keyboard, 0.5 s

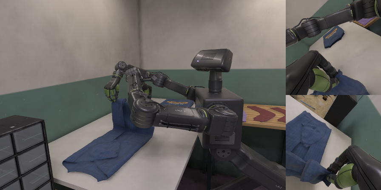R -188 255 1122, 1 100 1, -55 2 -83, 2, tips 14 32 125, 22 48 125, 4 51 126, -12 47 122, -28 49 109. L 21 255 1036, 8 98 18, -41 19 -89, 2, tips 14 -36 125, 19 -53 126, 4 -52 126, -13 -48 122, -28 -49 109. Base. Camera 461, -1 20 98, 100 4 0

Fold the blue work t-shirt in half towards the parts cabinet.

R> a1 r1 s2 x2 L> r1 s1 x2
